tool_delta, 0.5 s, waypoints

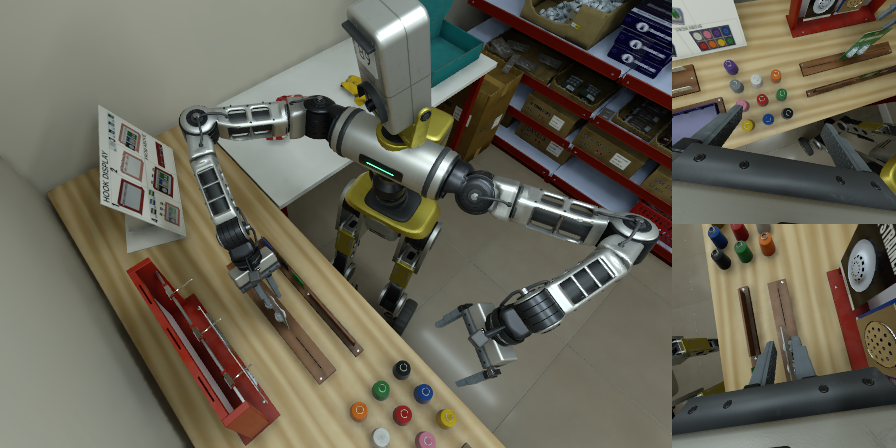R -157 945 382, 34 87 -37, -76 2 -65, 22. L 245 819 212, -49 86 -10, -21 0 98, 110. Base. Camera 1147, 1 84 54, 100 -1 0

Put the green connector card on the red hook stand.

R477499540501500500500 L500500500 B500500500
